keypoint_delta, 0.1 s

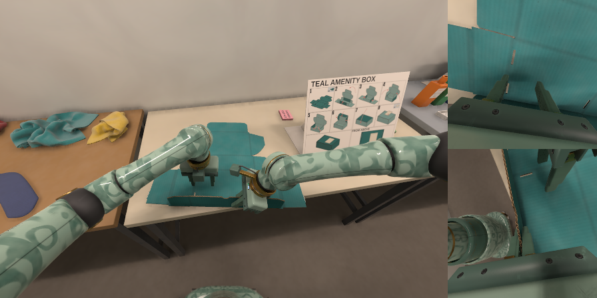R 38 517 225, -48 88 1, 3 1 100, 3. L -73 518 301, 0 100 0, 100 0 -2, 56. Base. Head 0 49. Camera 1334, 0 75 66, 100 0 0

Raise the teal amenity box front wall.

R506499499491495505491495496 L479488518498494501542503500 B500500500
